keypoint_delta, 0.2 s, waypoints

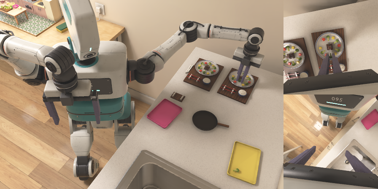R -219 713 551, 0 100 0, 100 0 2, 128. L 501 941 988, 0 100 0, 84 0 -54, 12. Base. Camera 991, 0 73 68, 100 0 0

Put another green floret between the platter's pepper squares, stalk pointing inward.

R500500499 L500503499496500502504500498 B500500501
